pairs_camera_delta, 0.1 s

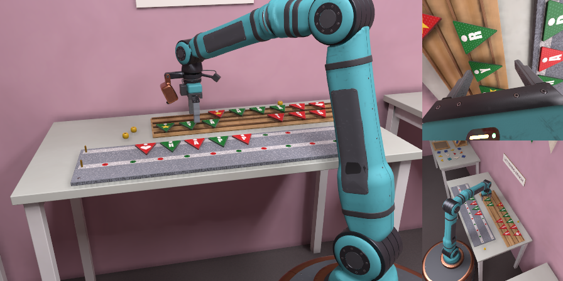R -60 -93 1386, 4 93 38, 21 36 -91, 93. Camera 499, -3 -93 -38

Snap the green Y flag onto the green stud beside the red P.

position x=-19 y=+0 z=+16 rotation rx=-0.2 ry=-0.6 rz=+0.2
